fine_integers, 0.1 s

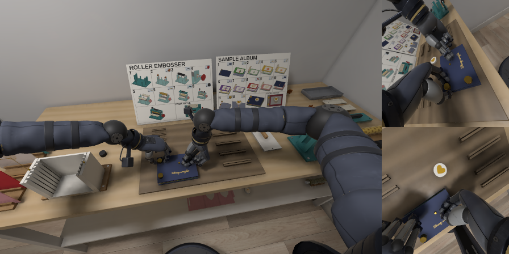R 445 -48 48, -23 68 -70, 23 -66 -72, 0, tips 16 42 124, 24 52 125, 5 47 122, -10 41 60, -21 40 55. L 473 52 48, 0 0 -100, -23 97 0, 23, tips 15 -28 124, 24 -66 126, 6 -66 125, -10 -40 66, -22 -39 59. Base. Head -10 46. Camera 129 -14 574, 69 -12 -72, -17 -98 0
44512,-4751,4791,-23183,-3846,1633,0,1638,4217,12383,2387,5174,12491,506,4666,12230,-991,4127,6039,-2147,4031,5482,47278,5193,4826,3602,-31186,-56,2348,1490,-2759,12418,2400,-6615,12565,595,-6599,12529,-996,-4042,6605,-2157,-3895,5943,0,0,0,-1754,7987

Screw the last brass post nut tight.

44430,-4795,4526,-23157,-3833,1667,0,1634,4584,12244,2339,5007,12431,510,5249,12509,-1001,4148,6024,-2101,4032,5438,47175,5109,4812,6975,-30603,-53,2365,1488,-2770,12418,2399,-6619,12568,594,-6665,12475,-1001,-4060,6604,-2136,-3892,5948,-3,-3,1,-1757,7987
